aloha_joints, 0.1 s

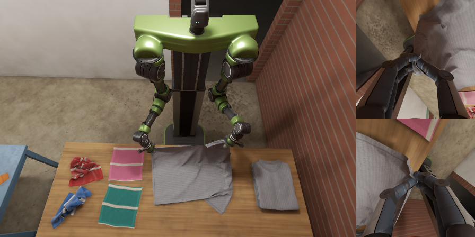R joints 25 -21 111 29 -83 127, 297 -273 925, -29 7 -95, -83 -51 22, 0, tips 0 -7 146, 12 4 147, -12 5 148. L joints 17 -20 133 27 -100 139, 307 252 1062, -25 0 -97, 80 -57 -21, 0, tips 0 9 146, 12 -4 147, -12 -4 147. Torso joints 814. Base. Camera 752 -91 2293, -46 1 -89, 1 100 0
[0.305, -0.346, 2.330, 0.466, -1.744, 2.419, 0.00, 0.000, 0.009, 0.146, 0.012, -0.004, 0.147, -0.012, -0.004, 0.147, 0.435, -0.360, 1.931, 0.502, -1.448, 2.216, 0.00, 0.000, -0.007, 0.146, 0.012, 0.004, 0.147, -0.012, 0.005, 0.148, 0.814, 0.000, 0.000, 0.000]

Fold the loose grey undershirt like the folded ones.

[0.307, -0.321, 2.359, 0.486, -1.741, 2.435, 0.00, 0.000, -0.020, 0.128, 0.012, 0.019, 0.135, -0.012, 0.019, 0.134, 0.420, -0.344, 1.964, 0.509, -1.451, 2.245, 0.00, 0.000, 0.022, 0.128, 0.012, -0.019, 0.135, -0.012, -0.020, 0.134, 0.814, 0.000, 0.000, 0.000]
